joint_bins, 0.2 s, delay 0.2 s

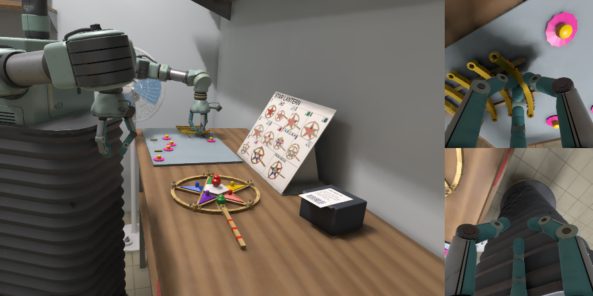R joints 99 20 -85 143 -113 107 61, 267 -60 149, 0 0 -100, -89 -46 0, 31, tips 0 -24 147, 20 12 146, -21 12 146. L joints 115 95 -122 82 -121 99 -100, 308 675 41, 0 0 -100, 55 -84 0, 7, tips 0 15 146, 7 -6 144, -8 -6 144. Torso joints 308. Base. Camera 698 -838 418, -17 94 -28, 98 19 6

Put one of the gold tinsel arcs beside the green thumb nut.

128 128 128 128 128 128 128 56 128 128 128 128 128 128 128 128 128 126 123 134 153 128 133 154 0 128 128 128 128 128 128 128 128 128 128 128 128 128
